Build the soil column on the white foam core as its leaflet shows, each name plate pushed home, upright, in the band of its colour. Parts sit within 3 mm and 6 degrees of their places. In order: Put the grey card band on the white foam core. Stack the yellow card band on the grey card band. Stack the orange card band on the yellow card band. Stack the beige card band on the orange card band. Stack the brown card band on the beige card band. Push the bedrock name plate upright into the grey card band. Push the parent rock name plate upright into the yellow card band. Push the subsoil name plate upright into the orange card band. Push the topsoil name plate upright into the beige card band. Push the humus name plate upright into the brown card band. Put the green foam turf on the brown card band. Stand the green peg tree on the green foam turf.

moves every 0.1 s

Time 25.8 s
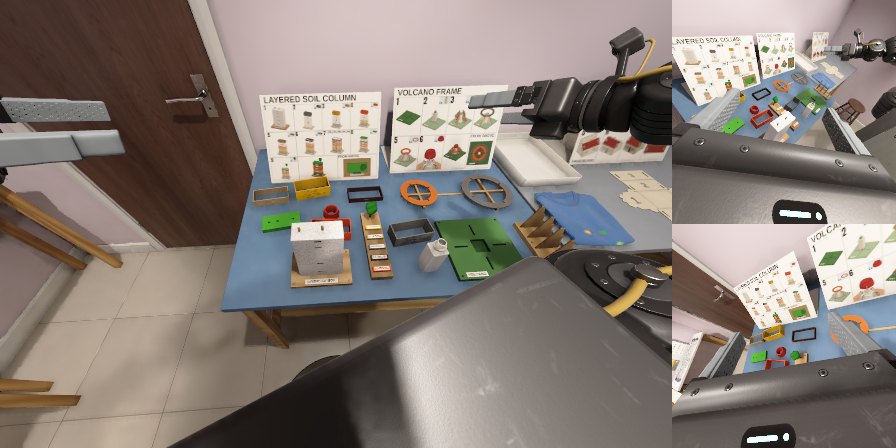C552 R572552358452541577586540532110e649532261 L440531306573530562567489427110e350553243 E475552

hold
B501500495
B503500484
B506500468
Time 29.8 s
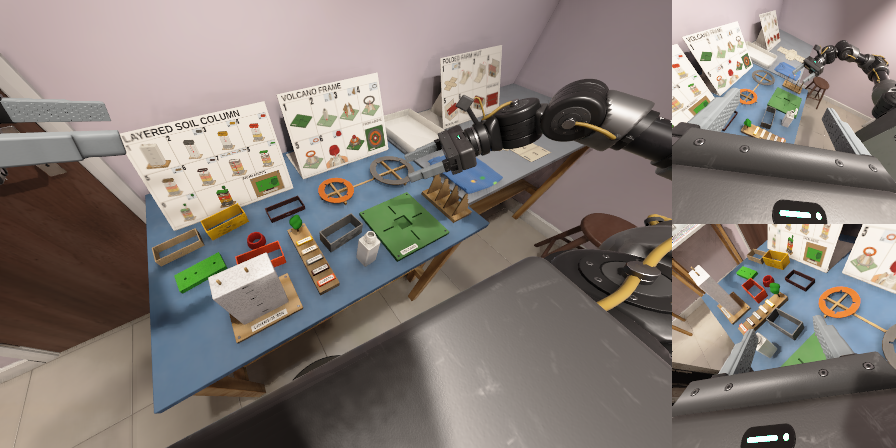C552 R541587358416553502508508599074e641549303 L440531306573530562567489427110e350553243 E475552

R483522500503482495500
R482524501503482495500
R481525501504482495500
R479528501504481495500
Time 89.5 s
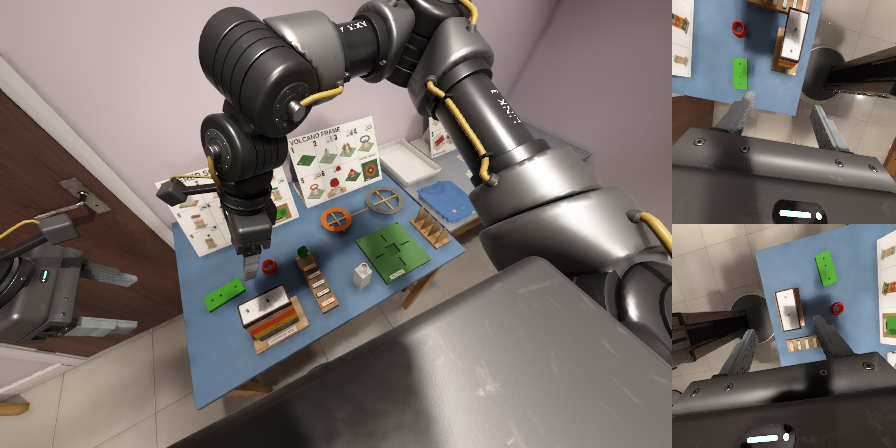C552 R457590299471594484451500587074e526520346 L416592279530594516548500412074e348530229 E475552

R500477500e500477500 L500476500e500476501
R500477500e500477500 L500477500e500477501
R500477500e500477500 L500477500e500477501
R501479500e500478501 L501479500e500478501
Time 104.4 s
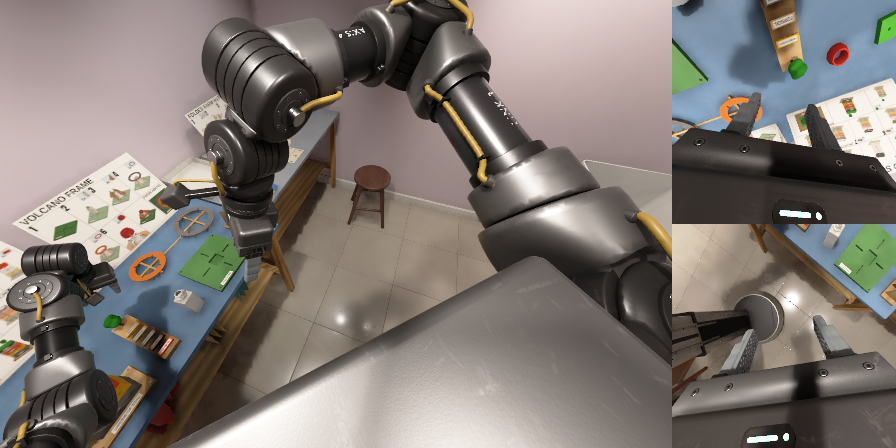C552 R457591299471594484451500587074e526521346 L331661306470595497428476435059e388623243 E475552

L510530481500485487500
L511531480500484487500
L511531480499485487500
L513532479499485487500
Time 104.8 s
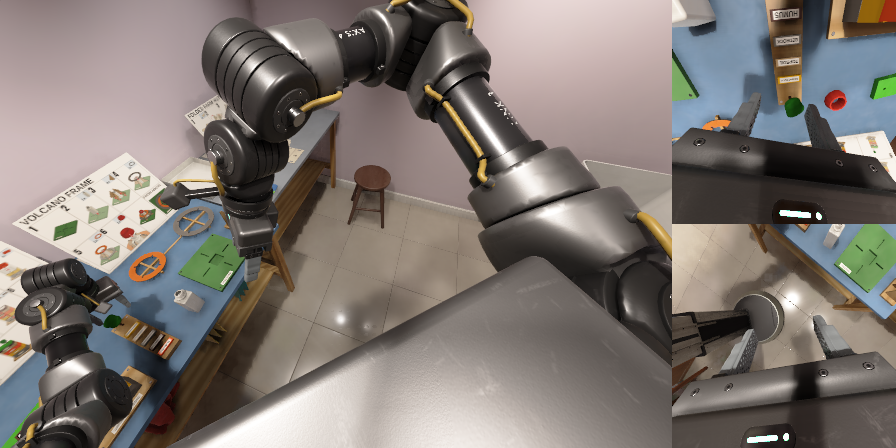C552 R457591299471594484451500587074e526521346 L335674298490599493441488420059e392625244 E475552

L514531479499485487500
L515531479500485487500
L514530480500485487500
L512527482499487489500
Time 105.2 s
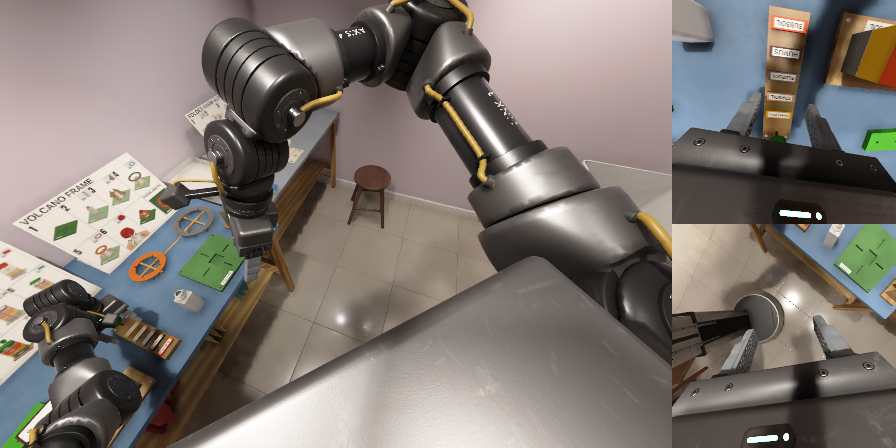C552 R457591299471594484451500587074e526521346 L340686290508599492456497410059e394627243 E475552

L510521486499490491500
L506511492499494495500
hold
L501500500
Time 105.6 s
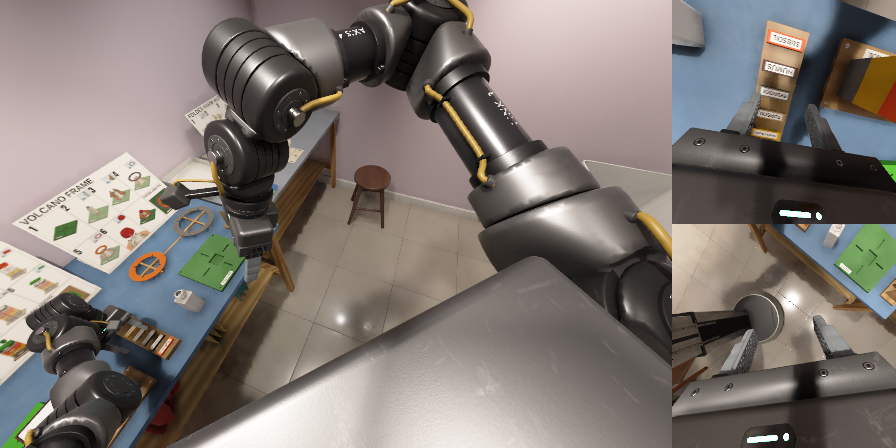C552 R457591299471594484451500587074e526521346 L343693285520598493467500406059e394627243 E475552

hold
L500500500
L502504502
L507513507501501500500
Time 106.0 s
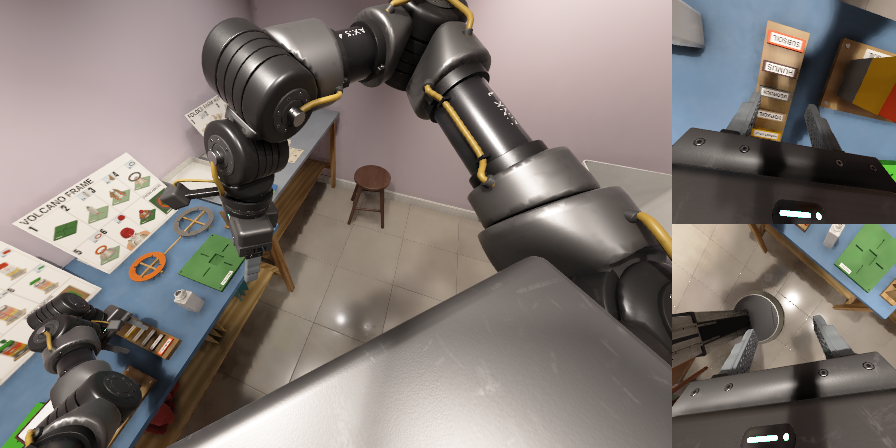C552 R457591299471594484451500587074e526521346 L344694285520598493467499406059e394627243 E475552

L509519508
L506521506500501500500
L503516502
L501508500
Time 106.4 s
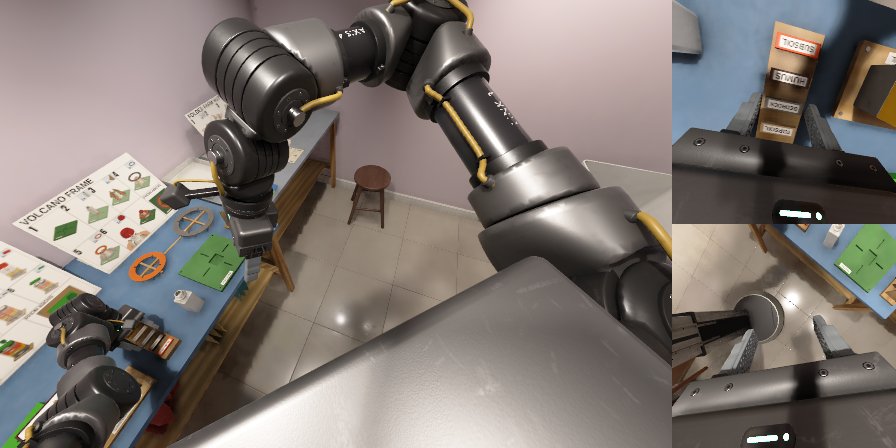C552 R457591299471594484451500587074e526521346 L346702288520598493466500406059e393625245 E475552

hold
hold
hold
hold
hold
